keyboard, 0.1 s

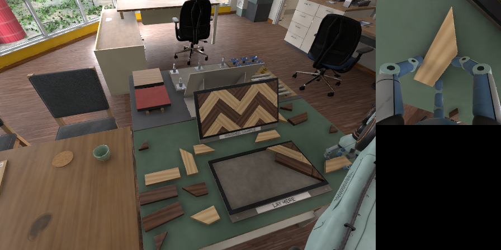R 688 696 442, -2 100 -4, -28 3 96, 62, tips 0 -43 146, 33 19 146, -30 19 146. Base. Camera 722, 0 72 69, 100 0 0

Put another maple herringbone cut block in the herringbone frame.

> a3 r11 s1 e3 x15
